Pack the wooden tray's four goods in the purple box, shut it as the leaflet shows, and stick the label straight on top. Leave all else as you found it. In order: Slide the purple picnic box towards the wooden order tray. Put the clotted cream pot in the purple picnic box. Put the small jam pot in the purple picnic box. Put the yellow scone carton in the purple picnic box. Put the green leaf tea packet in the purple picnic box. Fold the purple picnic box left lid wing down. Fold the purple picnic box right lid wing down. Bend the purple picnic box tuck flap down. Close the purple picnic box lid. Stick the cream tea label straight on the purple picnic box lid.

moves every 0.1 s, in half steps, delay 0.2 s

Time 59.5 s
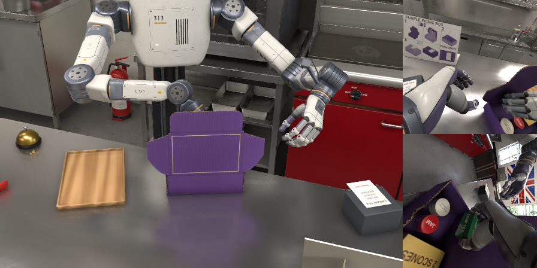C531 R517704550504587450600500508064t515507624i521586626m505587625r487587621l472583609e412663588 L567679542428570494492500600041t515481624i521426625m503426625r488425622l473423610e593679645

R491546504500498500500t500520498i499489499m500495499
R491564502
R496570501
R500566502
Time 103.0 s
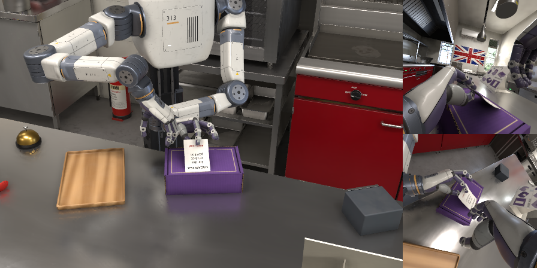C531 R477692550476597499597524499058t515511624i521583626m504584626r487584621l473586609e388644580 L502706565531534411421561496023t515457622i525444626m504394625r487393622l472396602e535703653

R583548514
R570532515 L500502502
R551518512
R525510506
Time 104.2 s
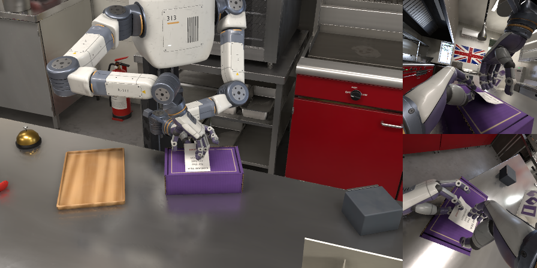C531 R495702553476597499597524500058t515511624i521583626m504584625r487584621l473586609e404650573 L502709566531535411421561496023t515457622i525444626m504394625r487393622l472396602e535704654

R499542506 L499506504
R499542506
R499540506
R495542505500502502500i500503500
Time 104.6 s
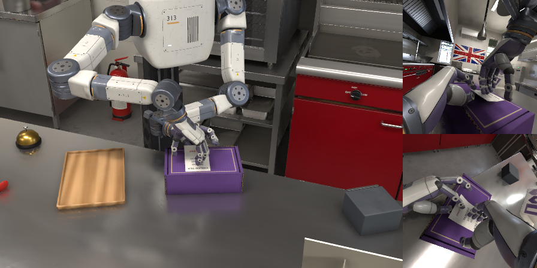C531 R495708554477597499597523499056t515511624i521581626m504583625r487584621l473586609e404653574 L502710567530535411421561497025t514459623i525444626m504394625r487393622l472396602e535704655

R493542504m500503501
Ri501508500
Ri501510501m500507502
Ri501511501m500508503
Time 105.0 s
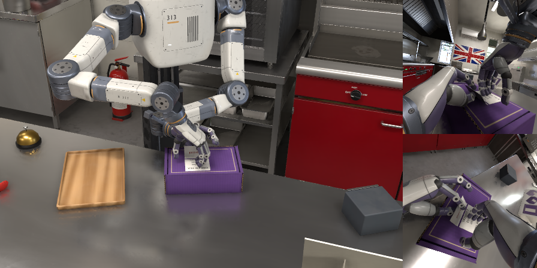C531 R496709554480598498598520497052t515511624i520576624m504578623r487584621l473586609e403654575 L502710567530535411421561496027t513460624i525444626m504394625r487393622l472396602e535704655

Ri501513501m500509503
Ri501514501m500510503 Li499494500
Ri501515501m500511503
Ri502516502 Li500487503
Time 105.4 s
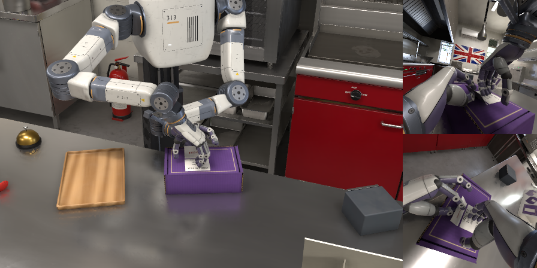C531 R495709554480598497598519497053t515511624i520578624m504579623r487584621l473586609e403654575 L502710568530535411421561496027t513460623i525443626m504394625r487393622l472396602e535704655

R491538502i502516501m501511504 Li499487502
Ri502517501m501512504 Li498487502
Ri502518500 Li497487501
Rm500512503 Li497487500
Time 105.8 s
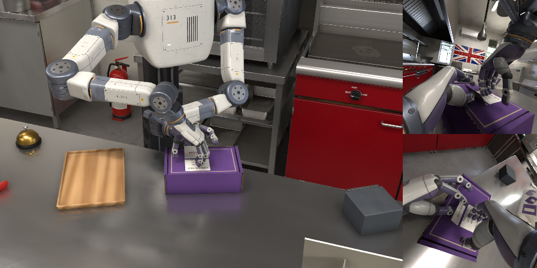C531 R495709554481598497598519497054t515511624i521579625m504581624r487584621l473586609e402654575 L502710568530534411421561496034t513459623i524428628m504394625r487393622l472396602e535704655

Ri502519500m500512503 Li498487499
Ri502519499m500513503 Li499487499
Ri502520499 Li500487498
Li500487497
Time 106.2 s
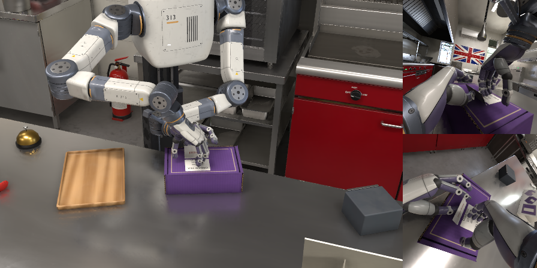C531 R495708554481598497598519497056t515511624i521580626m504582625r487584621l473586609e402654575 L501709568530534411421561496040t515457623i521411628m504394625r487393622l472396602e535704655

Ri502521499m500513503 Li500489497
Ri502521498 Li500494498
Ri502522498
Rm500513502 Li500499500
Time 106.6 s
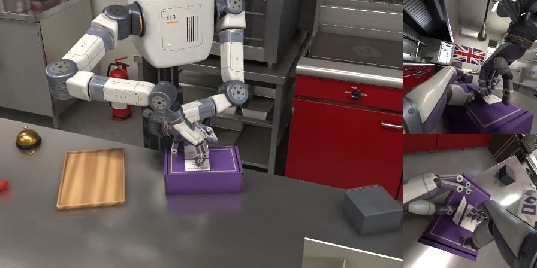C531 R495708554481598497598519497056t515511624i521581626m504583625r487584621l473586609e402654575 L501709568530534411421561496047t515457622i521397625m504394625r487393622l472396602e535704655

Ri502522497 L504506491i500501501
L507506489i500500501
Ri502522497m500513502 L507506487i500498500
Ri502521498 L507506489
hold
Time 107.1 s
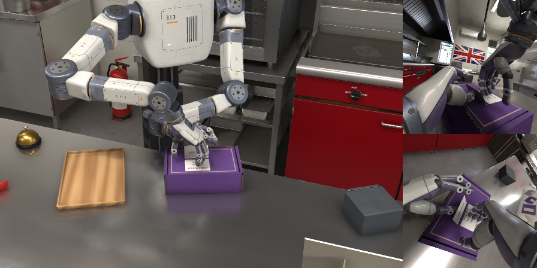C531 R494708554481598497598519497058t515511624i521583625m504583625r487584621l473586609e402654575 L502709567530534411421561496047t515457622i521397625m504394625r487393622l472396602e535704655

Rm500514502 Li500500501
Li500502501
Li500501500
L504504499i500499500
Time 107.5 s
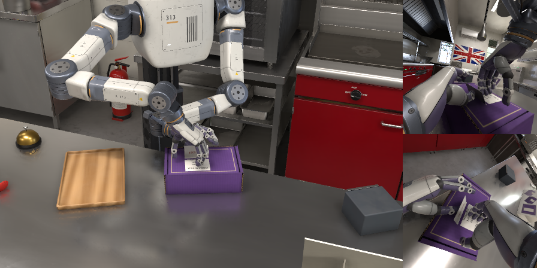C531 R494708554481598497598519497058t515511624i521584625m504583625r487584621l473586609e402654575 L502710567530534411421561496048t515457622i521394624m504394625r487393622l472396602e535704655

Ri501520499 L505504505
L504504511
Ri501519499 L503504513
L503504513
